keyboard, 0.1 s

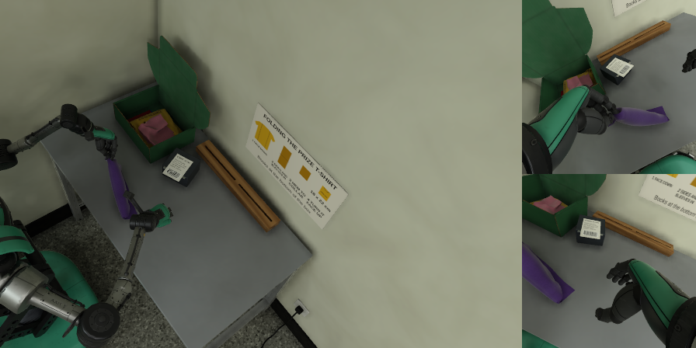R -127 1400 687, -31 94 16, 72 12 68, 64, tips 15 7 124, 21 86 126, 4 87 125, -13 87 121, -27 87 110. L -308 1330 886, 6 95 -31, -78 -15 -61, 0, tips 15 -50 121, 28 -53 126, 3 -55 125, -12 -49 122, -27 -50 109. Base. Camera 1534, 16 82 54, 98 -19 0

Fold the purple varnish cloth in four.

R> d2 r5 s2 i1 z5 thumb 0 -1 0 ring 0 1 0 little 0 1 -1 L> d3 r12 s1 k1 l1
